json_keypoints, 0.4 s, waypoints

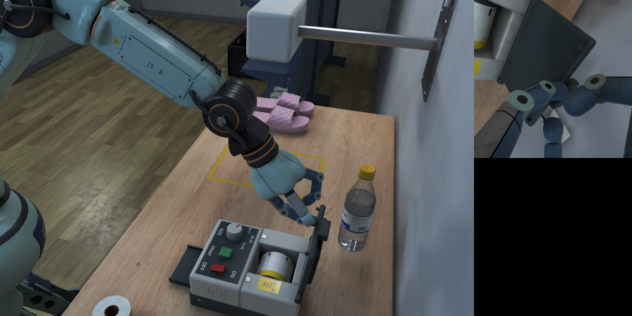R 532 -474 202, 42 -41 -81, 58 -57 59, 15, tips 0 9 142, 16 9 108, -16 9 108. Camera 174 -888 706, 38 73 -57, 89 -45 0
{"arm": {"points": [481.7, -424.7, 299.6, 522.1, -463.7, 192.1, 542.2, -483.5, 212.5], "thumb": [0.0, 8.5, 142.0], "index": [16.5, 9.4, 107.9], "middle": [-16.1, 9.5, 108.4]}}

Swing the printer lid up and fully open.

{"arm": {"points": [480.3, -421.9, 298.6, 520.9, -461.5, 191.8, 538.2, -478.5, 208.8], "thumb": [0.0, -0.4, 146.9], "index": [16.6, 9.4, 107.9], "middle": [-16.6, 9.7, 109.1]}}
